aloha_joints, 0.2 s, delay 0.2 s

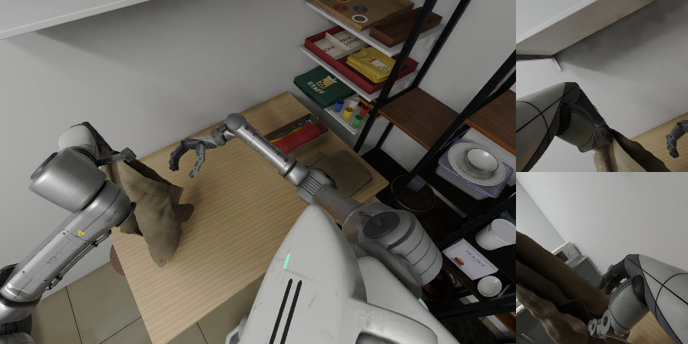R joints 36 23 -12 84 91 -72 17, 667 -62 343, -46 79 -41, 86 50 0, 53, tips 13 16 134, 25 85 135, 7 85 136, -11 87 131. L joints 60 41 -38 132 31 -100 74, 632 92 587, 34 -20 -92, -94 0 -35, 0, tips 17 -39 135, 19 -55 135, 8 -52 136, -12 -51 132. Torso joints 939. Base. Camera 114 52 1087, 44 -35 -83, -60 -80 2
[1.043, 0.712, -0.661, 2.298, 0.533, -1.752, 1.299, 0.00, 0.017, -0.039, 0.135, 0.019, -0.055, 0.135, 0.008, -0.052, 0.136, -0.012, -0.051, 0.132, 0.629, 0.406, -0.216, 1.457, 1.596, -1.249, 0.301, 0.51, 0.013, 0.016, 0.134, 0.025, 0.085, 0.135, 0.007, 0.085, 0.136, -0.011, 0.087, 0.131, 0.939, 0.000, 0.000, 0.000]

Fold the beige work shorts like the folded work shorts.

[1.044, 0.712, -0.659, 2.299, 0.535, -1.753, 1.300, 0.00, 0.021, -0.070, 0.122, 0.021, -0.038, 0.129, 0.006, -0.043, 0.131, -0.012, -0.052, 0.131, 0.616, 0.403, -0.222, 1.481, 1.587, -1.241, 0.312, 0.54, 0.013, 0.014, 0.134, 0.025, 0.086, 0.135, 0.007, 0.087, 0.136, -0.011, 0.087, 0.131, 0.940, 0.000, 0.000, 0.000]
